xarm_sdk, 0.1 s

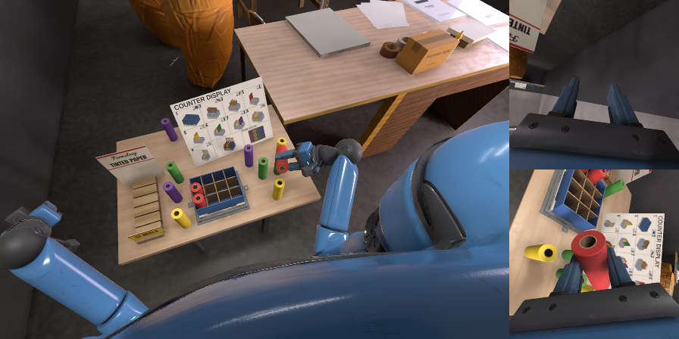R 449 -255 1114, 49 61 -62, 54 34 77, 40. L 474 457 1190, 68 41 -60, -52 86 0, 47. Base. Camera 93 -25 1755, 48 -17 -86, -34 -94 0
right.set_servo_cartesian([448.7, -254.9, 1113.6, 129.2, -9.3, 133.5])
right.set_gripper_position(358)
left.set_servo_cartesian([474.4, 456.6, 1189.9, 179.9, 53.0, -148.9])
left.set_gripper_position(424)
base.move(0.0, 0.0, 0.0)

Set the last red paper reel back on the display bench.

right.set_servo_cartesian([449.1, -257.1, 1111.3, 129.2, -10.5, 132.5])
right.set_gripper_position(274)
left.set_servo_cartesian([474.6, 458.0, 1189.3, 180.0, 53.0, -148.8])
